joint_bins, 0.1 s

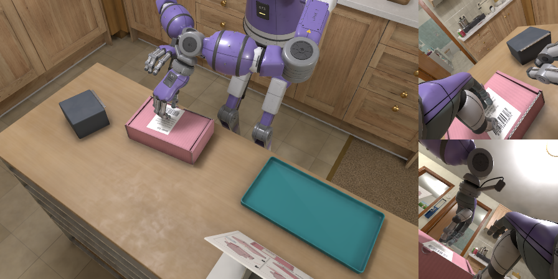R joints 32 51 -58 125 -70 -56 103, 470 -133 122, 88 11 -47, 46 6 88, 83, tips 15 -2 124, 21 95 126, 4 96 125, -12 96 122. L joints 93 19 -83 94 40 -76 66, 547 -37 97, -1 0 -100, -98 19 1, 26, tips 15 -26 124, 21 -67 125, 4 -67 125, -12 -68 122. Torso joints 472. Base. Camera 1065 487 864, -50 -36 -79, -58 82 0

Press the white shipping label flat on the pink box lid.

128 128 128 128 128 128 128 221 128 128 128 128 128 128 128 128 128 128 128 128 125 128 127 127 124 130 129 69 128 128 128 128 128 128 128 128 128 128 128 128 128 128 128 128
